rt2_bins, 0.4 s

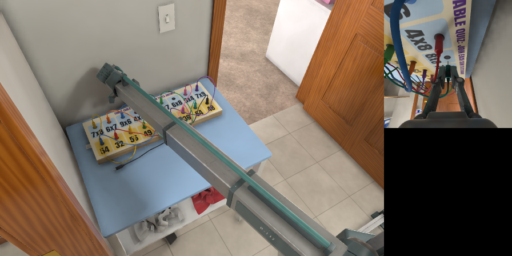R 751 -639 85, -50 -29 -82, 50 -86 0, 12. Base. Camera 378 222 1030, 11 -62 -78, -98 -20 2

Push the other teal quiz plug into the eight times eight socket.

0 129 129 122 128 128 128 255 128 128 128
